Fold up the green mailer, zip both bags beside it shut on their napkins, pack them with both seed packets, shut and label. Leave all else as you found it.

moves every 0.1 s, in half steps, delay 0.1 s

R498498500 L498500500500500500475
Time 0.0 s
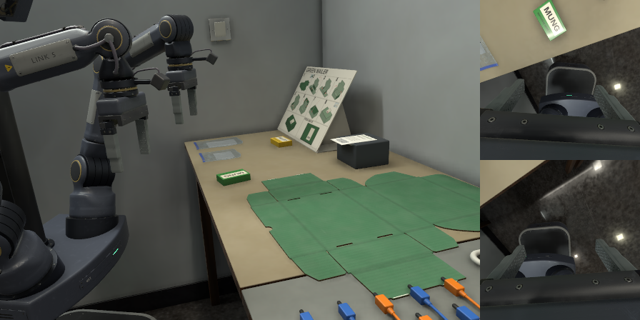C517 R443550429500600500480500402110e368507413 L461544504500600500480500402110e401507549

L516522503500488500500
L544556506500472500500
R500500502 L561578509500460500500
L565584510500458500500
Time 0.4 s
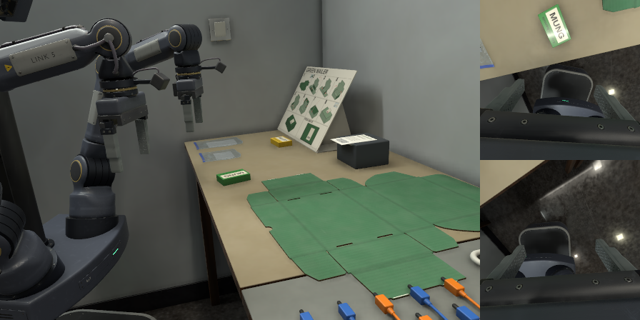C517 R443550429500600500480500402110e368507413 L468553504499600500494500400104e403507548

L565584510500456498500
L565582510498458498500
L561584509498460498500
L553588508500464498500
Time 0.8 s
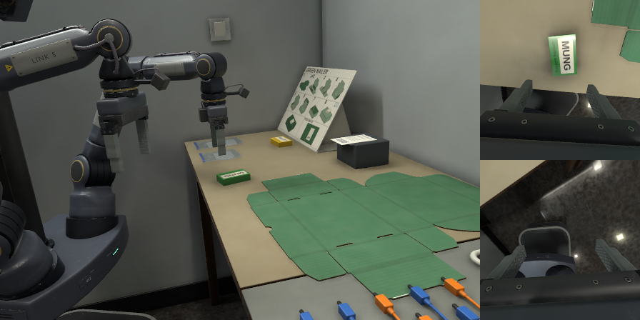C517 R443550429500600500480500402110e368507413 L482571506499600500526500403085e412511544

L538568505500476498500
L516526503500490498500
hold
hold
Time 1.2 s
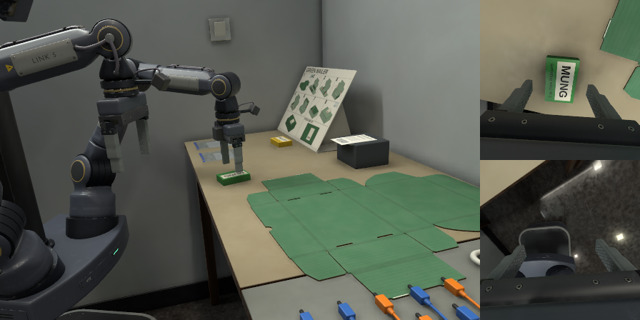C517 R443550429500600500480500402110e368507413 L489583507500600500540500409085e419514540

hold
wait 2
L496498501
hold
hold
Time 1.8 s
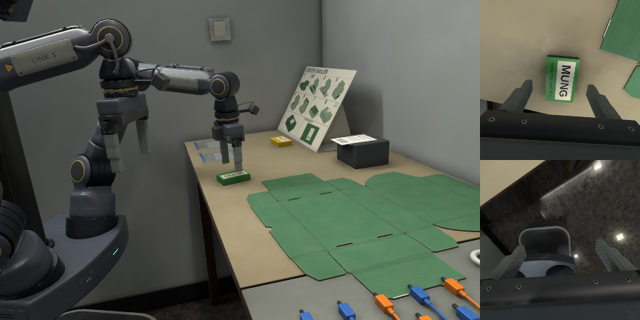C517 R443550429500600500480500402110e368507413 L489583507500600500540500408085e418514541

L498500500
L500516500
L500532500
L502540500
L502536500498500500500
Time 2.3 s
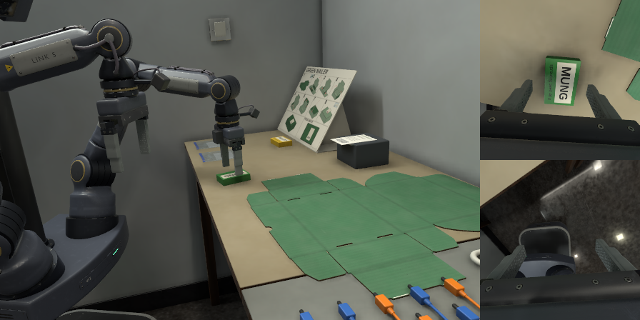C517 R443550429500600500480500402110e368507413 L489586507500600500540500408085e419514540

L500522500
hold
hold
hold
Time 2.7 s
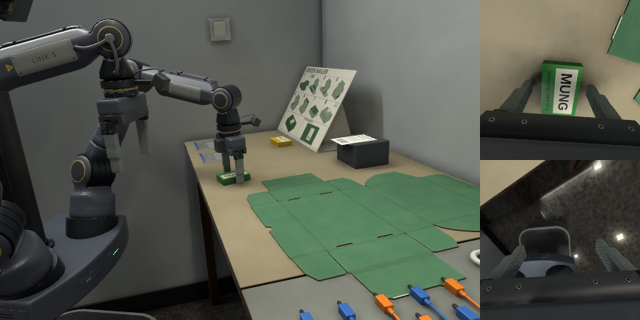C517 R443550429500600500480500402110e368507413 L489592507500600500540500408085e420515540

L500498500500500500492
hold
hold
hold
L498498502500500500492
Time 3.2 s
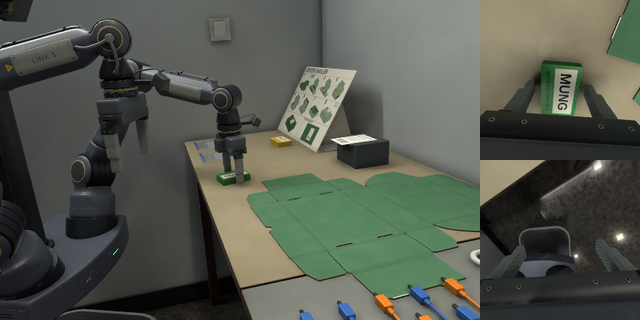C517 R443550429500600500480500402110e368507413 L490591507500600500540500408077e420515540

hold
L498498502500500500492
hold
L498500500500500500492
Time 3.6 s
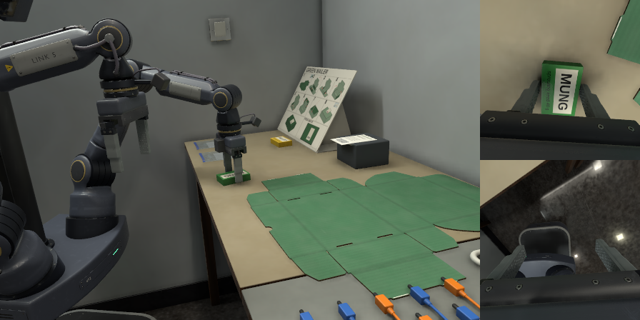C517 R443550429500600500480500402110e368507413 L489591507500600500540500408061e420515540

hold
L498500500500500500492
hold
L498500500500500500492
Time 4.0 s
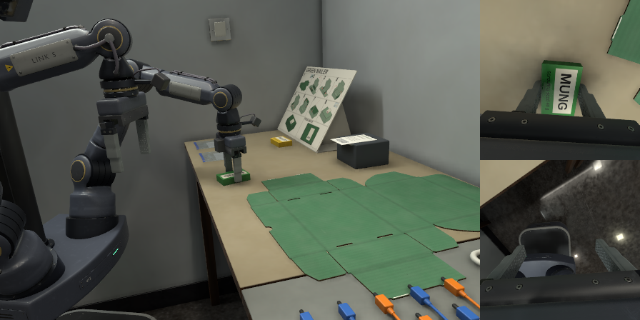C517 R443550429500600500480500402110e368507413 L489591507500600500540500408054e420515540

hold
L498482500
L498448500
L500422500
L498418502
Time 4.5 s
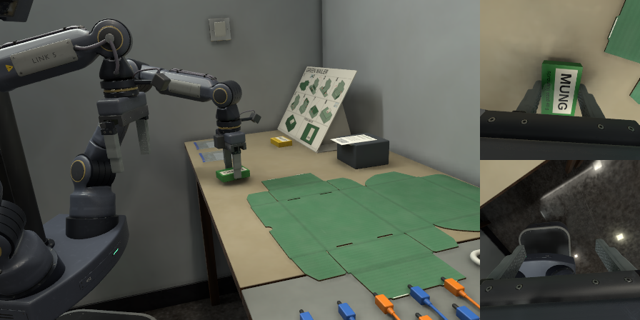C517 R443551429500600500480500402110e368507413 L489586507500600500540500408054e419514540

L498438502
L498470500
hold
hold
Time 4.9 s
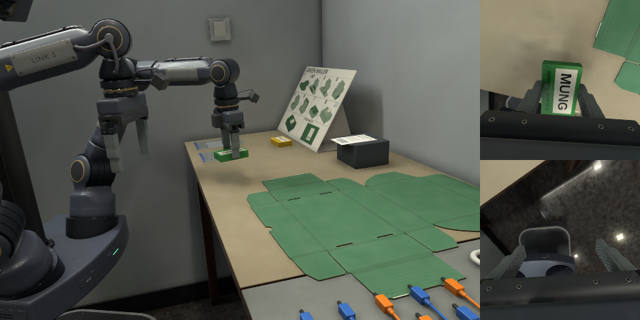C517 R443550429500600500480500402110e368507413 L489574507500600500540500408054e418514540

hold
hold
L502502545500506500500
L502506590500512500500
R498498502 L503506606498512500500
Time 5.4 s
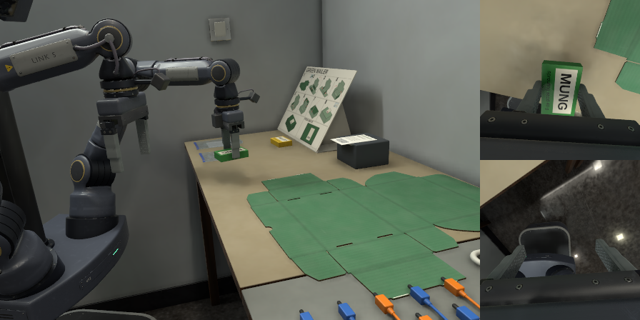C517 R443551429500600500480500402110e368507413 L490574511500600500538500408054e418513542

L503506606500512500500
L503512604502514500500
L502522598502512498500
L499552569500508498500
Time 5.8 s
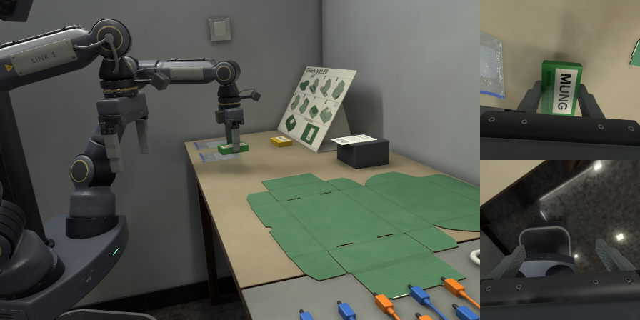C517 R443550429500600500480500402110e368507413 L491576533500600499529500404054e414513551

L499576536500504500500
L500566512
L497536504
L498514502
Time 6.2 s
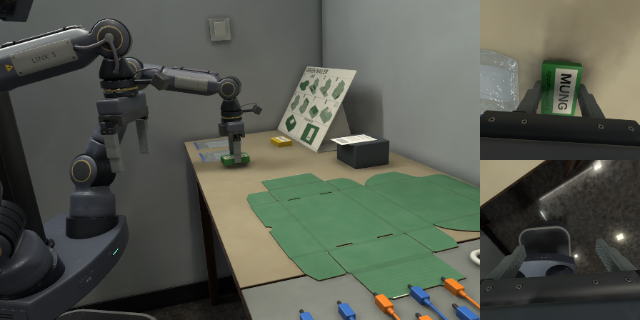C517 R443550429500600500480500402110e368507413 L491590543499600500525500403054e415514555

L498502500
hold
hold
L498502500500500500526
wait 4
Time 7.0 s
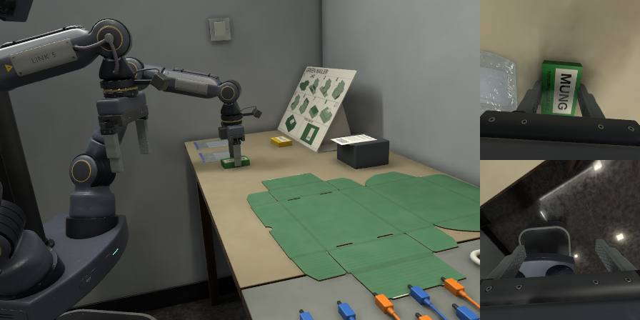C517 R443550429500600500480500402110e368507413 L491591544500600500525500403054e415514555

hold
hold
hold
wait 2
L500472500
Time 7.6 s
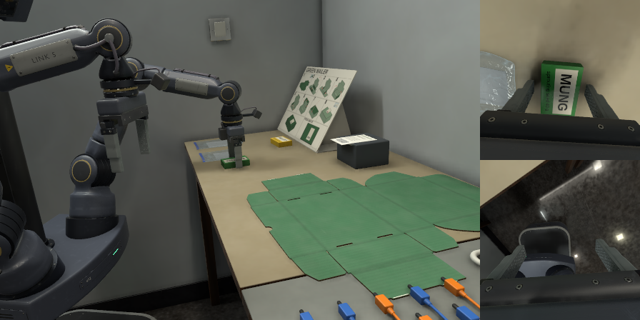C517 R443550429500600500480500402110e368507413 L491592544500600500525500403080e415514555

L500428500
L498398500
L496390499
L496418499
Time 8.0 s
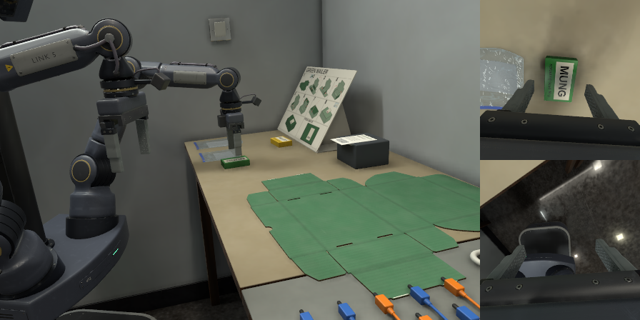C517 R443550429500600500480500402110e368507413 L491579544500600500525500403080e413513554

L498462500
hold
hold
L498498500
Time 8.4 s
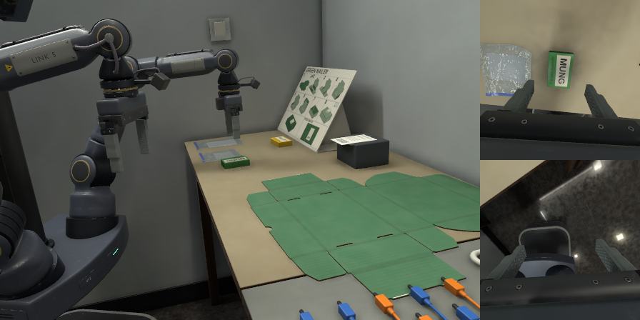C517 R443550429500600500480500402110e368507413 L491568544500600500525500403080e413513554

R498494500 L498494500
R498484500e500484500 L498484500e500486500
R498468500e500466500 L498468500e500468502
R498456502e500458500 L498454500e500458500
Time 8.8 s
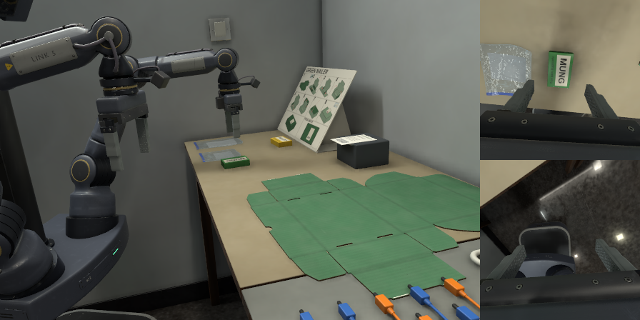C517 R443549429500600500480500402110e368506413 L491566543500600500525500403080e413512554

R498446502e504458501 L498446500e502458498
R498450500e504460501 L498450500e502460498
R498454500e502458500 L498454502e500460500
R498458500e500460500 L498458500e500460500
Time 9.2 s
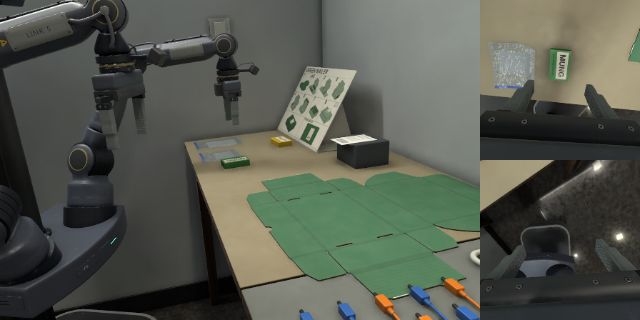C517 R443538429500600500480500402110e368497414 L491556543500600500525500403080e413502554

R498460500e500460500 L498460500e500460500
R498462500e500460500 L498462500e500460500
R498464500e500458500 L498464502e500458500
R498476500e498464500 L498476502e500464500
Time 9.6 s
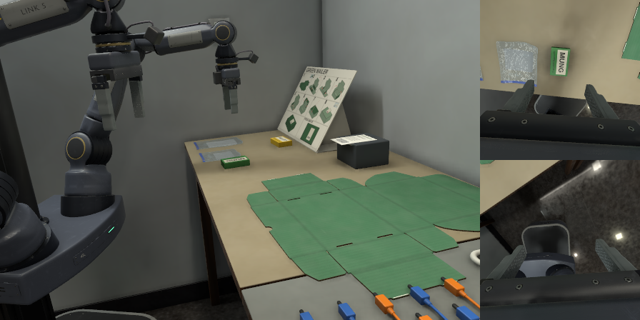C517 R443529429500600500480500402110e368487414 L491547543500600500525500403080e413493554

L498488500
hold
hold
hold
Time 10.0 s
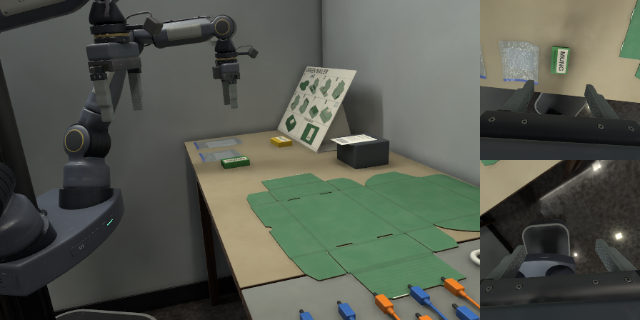C517 R443527429500600500480500402110e368483414 L491544544499600500525500403080e413489554

hold
B501499501
B504494506
R498498500 B508485514
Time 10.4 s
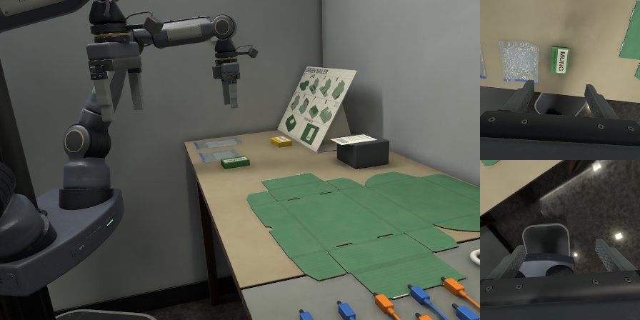C517 R443526429500600500480500402110e368483413 L491544544500600500525500403080e413489554

B514475522
B520467530
B525459537
B528454542
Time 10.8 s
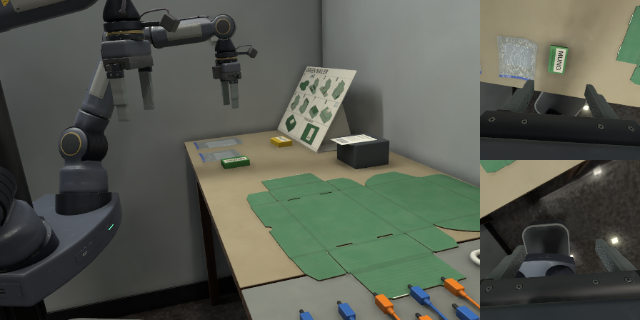C517 R453526423500600500488500401110e377483404 L491544541500600500533500406080e413489547

B531449547
B534445551
B536443552
B535444552
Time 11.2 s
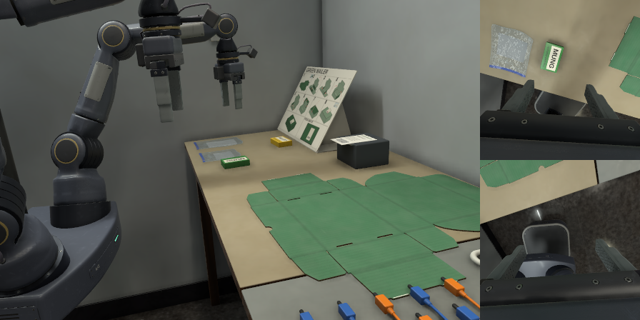C517 R471526414500600500503500400110e398483385 L492544536500600499546500411080e414489531

B533447549
B531451546
B528455542
B524460536
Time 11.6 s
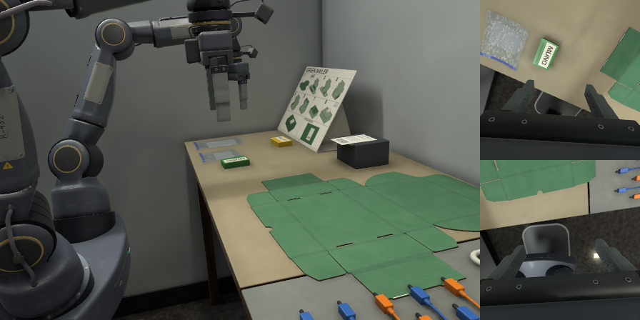C517 R492527407500600500517500402110e424483367 L495544531500600500559500419080e418489514

B520466531
B513477522
B508485514
hold
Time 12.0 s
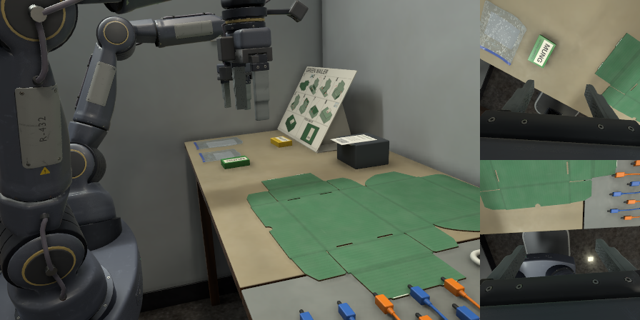C517 R503527405500600500525500403110e441483359 L496544529500600500565500424080e421489505

hold
hold
hold
hold
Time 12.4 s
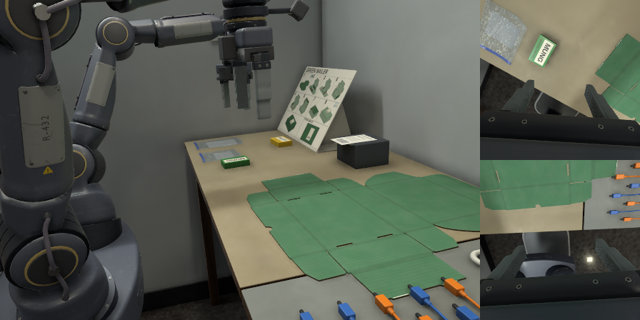C517 R504526405500600500526500403110e443483358 L496544529500600500566500424080e421489504

hold
hold
R540524491500500498460 L529516485503508496471
R584552483501500496460 L562532471503514492500
R601564480501500496460 L578542464503516492500
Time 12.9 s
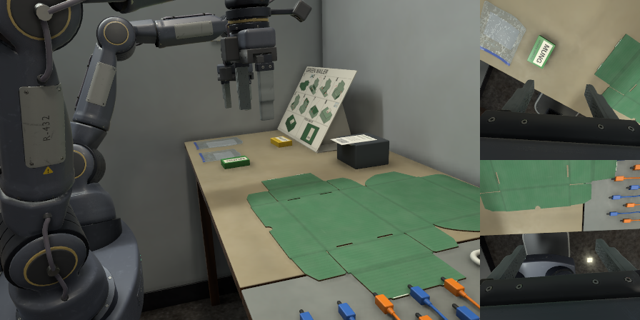C517 R507528405501600500526500403110e445483359 L498545528501600500564499423080e423489504

R599560482501500494460 L574540465506518491500
R597560479501500494460 L574536465506518489500
R599560480501500494460 L574536463504518491500
R597560481501500494460 L572538464504516491500
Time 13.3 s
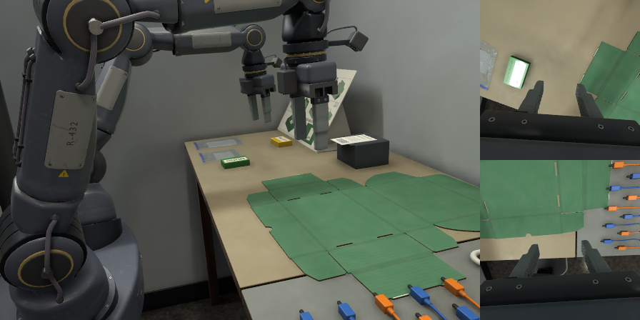C517 R529542401503600501526500403059e458488364 L515554520508600503553499415051e434494502

R599560482501500494460 L573538467506516491500
R599560480501500494470 L574538465506518491500
R599560482501500494500 L574538465504518489500
R597558481501500492500 L571536466504516489500
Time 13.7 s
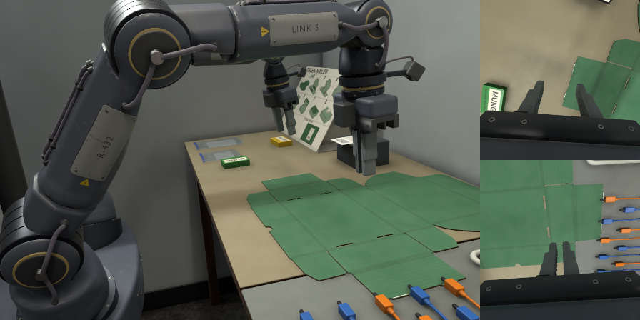C517 R551556397506600502526500403001e474497369 L532563513514599505541499409051e446500499

R595558483 L569538466506516491500
R588560484501500494500 L563544469505516493500
R584562485501500494500 L556550474503514492500
R563576489 L536562482501508494500
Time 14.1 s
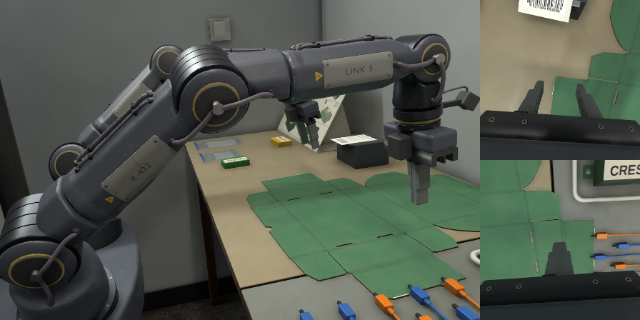C517 R572569393510600502526500403000e490514374 L548572506521598507530500405051e457510495

R534596494 L516576491501504496500
R513574496 L503558496
R502528498
R498502500500500498500 L496500499
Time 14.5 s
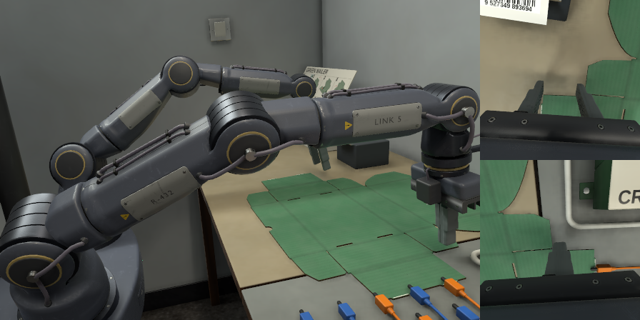C517 R582587391511599503526500403000e498528376 L553587503524597506525500403051e461515494

hold
R496498501 L498500502
R496512501 L496512501
R494526501 L494526499
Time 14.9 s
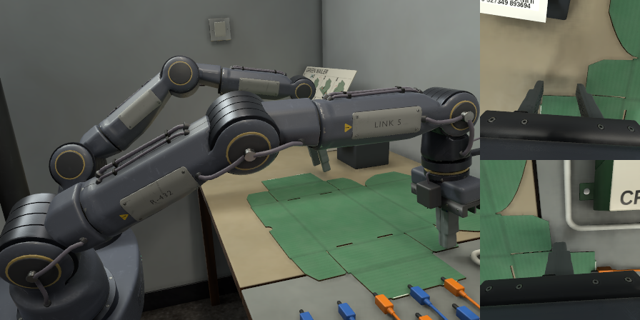C517 R582587391512599503526500403000e498527375 L553587503524597506526500403051e461515494

R494530501500502498500 L494528499
R494522499 L496522499500500498500
R496508499 L498512502
hold
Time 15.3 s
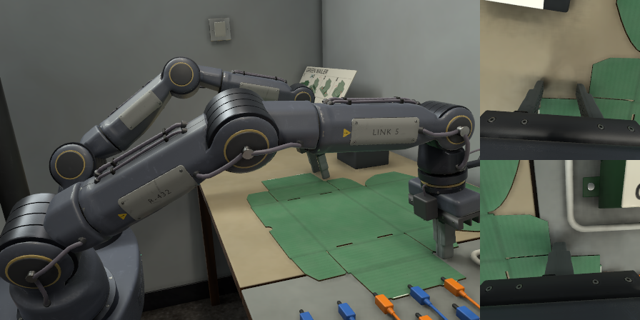C517 R581592391513599503525500403000e497526374 L552592503525597506526500403051e462516495

hold
R496504501 L496504501
R491500502 L494500499
R487498506 L486500497
R479498512 L478500498
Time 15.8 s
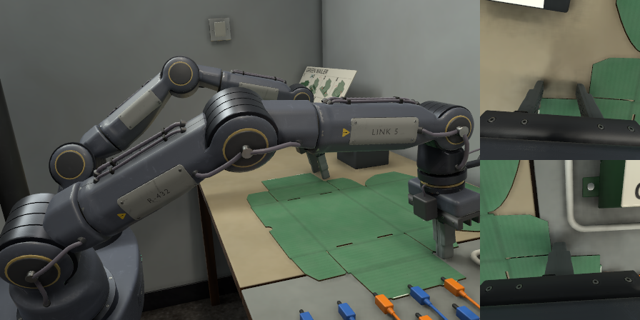C517 R581592391513599503525500403000e497526374 L552592503525597507526500403051e461515495

R471498525 L473500513499500504500
R467498535 L470500533499500508500
R461498536 L463502538496500509500
R456500527 L456502529496500509500
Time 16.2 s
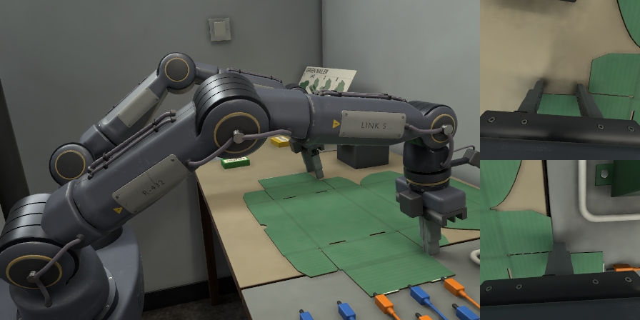C517 R576592396513599503525500403000e494520374 L548592505523597506526500403051e459513497

R451500513 L448502517497500514500
R450500505 L446502506497500516500
R449500499 L445502500497500516500
R448500496 L446502496495500513500
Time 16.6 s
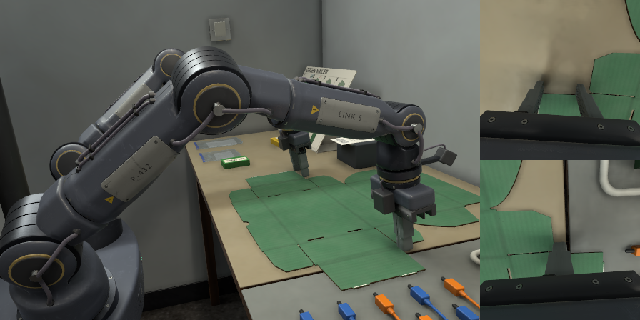C517 R567592399513599503525500403000e488511373 L538592510514599503525500403050e455510500

R447500498 L445502498
R448500505 L447502502499500504500
R449500511 L447502511
R450500515 L450502517
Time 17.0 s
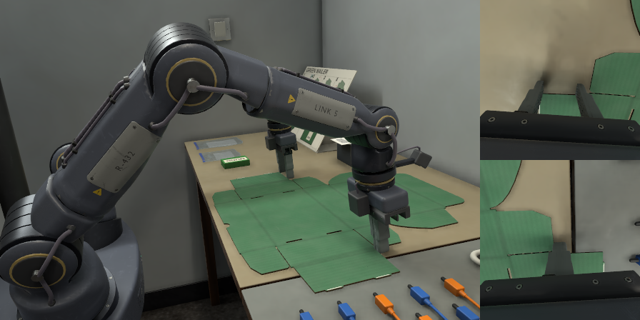C517 R556592399513599503525500403000e481503370 L527593510508600502525500403050e449505502

R453500522 L451502524
R455496526500496502500 L456498520498496502500
R453470526496484497500 L473472493491482506500
R447444525493470493500 L493446458482468511500
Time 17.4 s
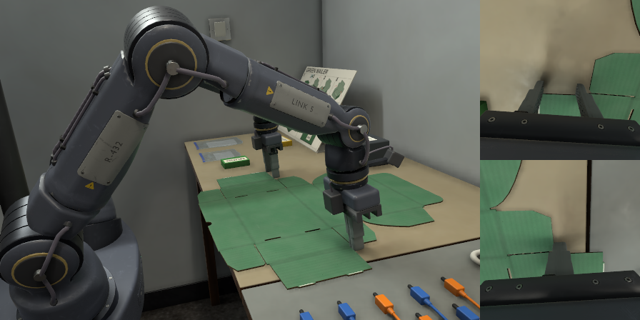C517 R546592404512599503526500403000e476499370 L517593513507600501526499403050e442500504

R428454527490454490500 L505454428473454515500
R410480536486442489500e446466482 L506480412468444519500
R401492541486438487500 L505492405466440520500
R397492542484436487500 L506492401466438520500
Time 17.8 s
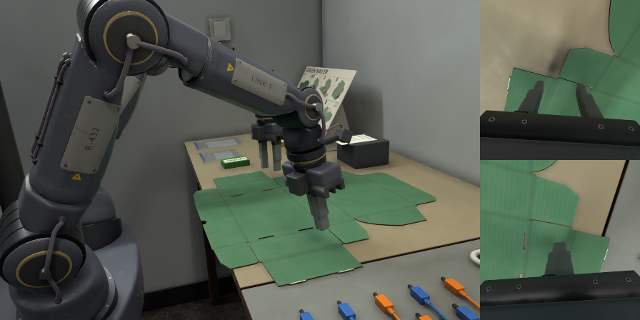C517 R531584410519598500555490417000e464490367 L517585500499599484556487418051e444500502

R401490543484438487500 L507490406466440518500
R400492545486436487500 L509490406464440518500
R399494542486436487500 L509490406464440520500
R398492544484436487500 L510490404466438520500
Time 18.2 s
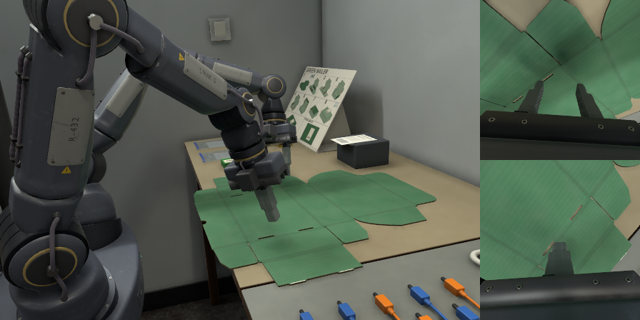C517 R508582420529596501585474455000e452485365 L519583479498591458589482457051e447502500

R396492544484436487500 L511490406466438520500
R401498543486438487500 L512494413466440518500
R416518537488446490500 L510518425471448515500
R433536530489458492500 L507538440475458512500
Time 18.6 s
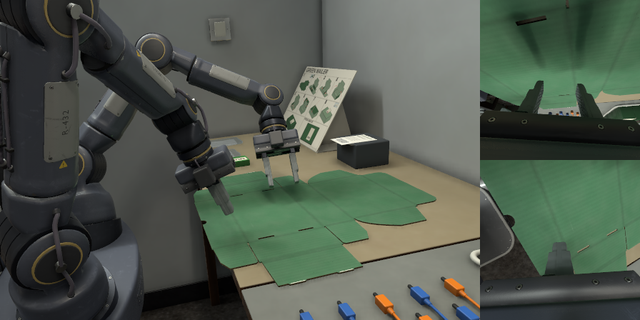C517 R486581429538592507592462503000e445482364 L522581459509577437600492506051e446500499

R460530517495476495500 L506532467487476506500
R485510505 L502512490496492501500
hold
hold
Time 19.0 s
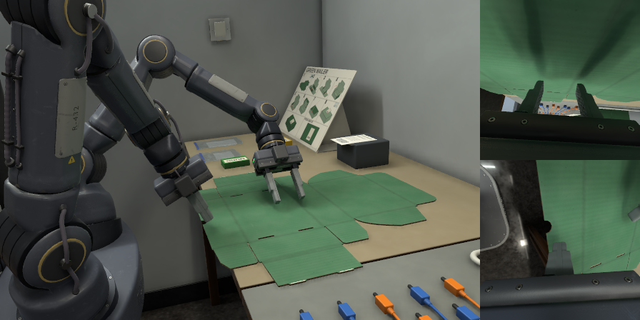C517 R477587433540591510588458523000e446482369 L523587450518571432597500526051e448502499

R500498500500500500540
R500498500500500500540
R498500500500500500540
R498500500500500500540
R498500498500500500540 L498498500
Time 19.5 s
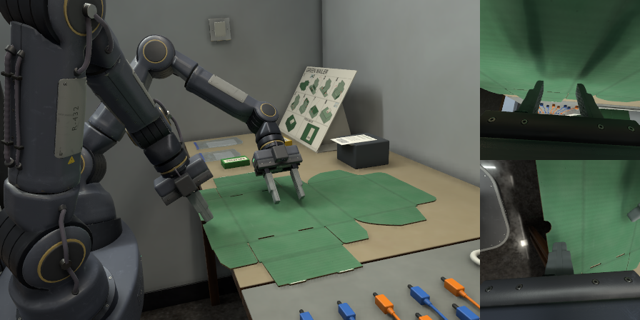C517 R477587434540591510588459523001e446482369 L523587450518571431597500526051e448502499

R498498498500500500534
hold
hold
R500502500 L498500500
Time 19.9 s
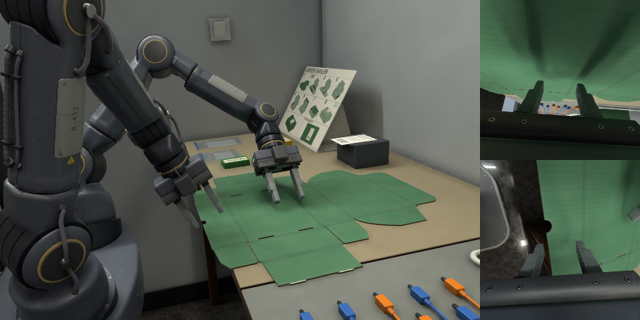C517 R477586433540591510588459523050e446482368 L523587450518571432597500526051e447502499

R499516504503502494500 L494508499
R501530504504502489500 L490518500500502500500
R507534505502500490500 L492524501
R517530505501500494500 L496524499
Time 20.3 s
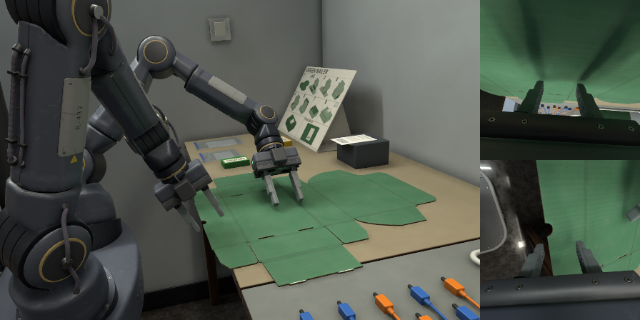C517 R477590434544589511586455522050e448482372 L522589451518571431597500525051e448502499

R519512506 L498518498
R518494503
R516470503
R516450503500500502500
